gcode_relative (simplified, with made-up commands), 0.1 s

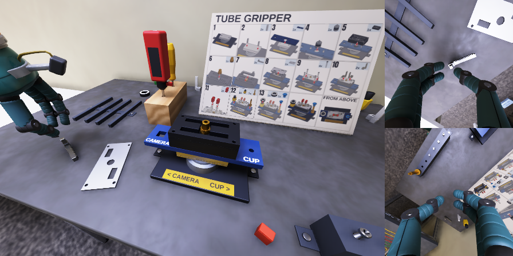R 334 -331 274, 0 -1 -100, 87 50 -1, 17, tips 0 -18 145, 12 16 147, -12 16 146. L 422 297 64, 12 4 -99, -93 -35 -12, 17, tips 0 18 146, 12 -17 147, -12 -17 146. Base. Head 0 38. Camera 194 0 232, 79 0 -61, 0 -100 0

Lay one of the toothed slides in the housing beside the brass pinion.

T1 G91 G1 X0.0 Y0.0 Z0.0 A0.0 B0.0 C0.0 S17.5
T2 G91 G1 X0.1 Y0.0 Z-10.5 A0.0 B0.0 C0.0 S17.9
